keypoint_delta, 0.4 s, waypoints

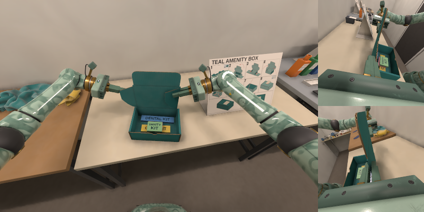R 74 375 403, -95 33 -1, 0 1 100, 6. L -167 373 423, 94 33 5, 5 0 -100, 0. Base. Head 0 49. Camera 1335, 0 75 66, 100 0 0

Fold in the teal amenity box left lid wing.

R499499499501502507501502495 L520505477502500439498500553 B500501500
